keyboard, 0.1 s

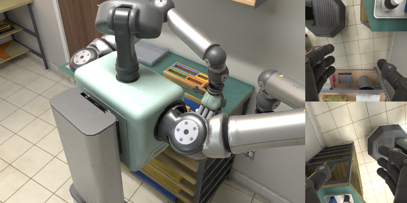R 374 852 749, 0 100 0, -71 1 -70, 78, tips 0 -49 145, 23 47 146, 0 47 146, -23 47 146. L 232 848 894, 0 100 0, 71 0 71, 78, tips 0 49 145, 23 -47 147, 0 -47 147, -23 -47 147. Base. Camera 1016, 0 64 77, 100 1 0

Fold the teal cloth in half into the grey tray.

R> w1 L> w1 B 1 13 0.1
